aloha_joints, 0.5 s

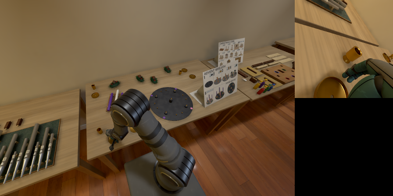R joints -33 36 0 130 -1 -22 0, 383 229 26, -1 0 -100, 83 55 -1, 74, tips 13 -4 105, 18 83 106, 3 83 105. Torso joints 595. Base. Head -22 48. Camera 13 130 766, 62 -25 -74, -37 -93 0
[-0.572, 0.630, 0.008, 2.260, -0.009, -0.386, 0.002, 0.92, 0.013, -0.004, 0.105, 0.018, 0.083, 0.106, 0.003, 0.083, 0.105, 0.595, 0.000, 0.000, 0.000, -0.383, 0.837]

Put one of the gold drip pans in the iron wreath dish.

[-0.571, 0.688, 0.008, 2.240, -0.009, -0.425, 0.000, 0.60, 0.013, 0.011, 0.105, 0.018, 0.072, 0.106, 0.003, 0.076, 0.105, 0.595, 0.000, 0.000, 0.000, -0.383, 0.837]
